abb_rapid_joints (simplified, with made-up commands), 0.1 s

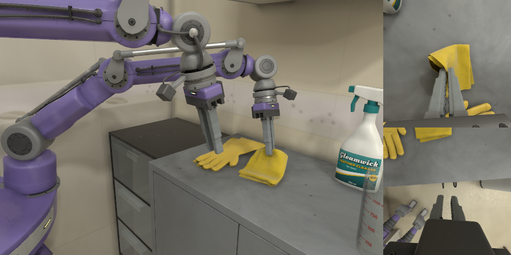R joints -14 9 84 1 67 -22, 502 -34 1060, 23 11 -97, 58 -81 5, 14. L joints 5 47 76 19 77 129, 669 166 972, 12 -30 -95, -68 -72 14, 4. Torso joints 276. Camera 485 -587 1278, -6 95 -30, 100 6 1
T_ROB_R: MoveAbsJ [-14.5,8.7,84.0,0.9,67.2,-22.3], v10, fine, tool0;
T_ROB_R: g_MoveTo 14.0;
T_ROB_L: MoveAbsJ [5.2,47.4,75.9,19.1,76.7,129.1], v10, fine, tool0;
T_ROB_L: g_MoveTo 3.8;
Set_torso [275.6];

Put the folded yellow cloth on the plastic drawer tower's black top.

T_ROB_L: MoveAbsJ [5.9,45.5,71.8,22.6,77.9,127.8], v300, fine, tool0;
T_ROB_L: g_MoveTo 0.4;
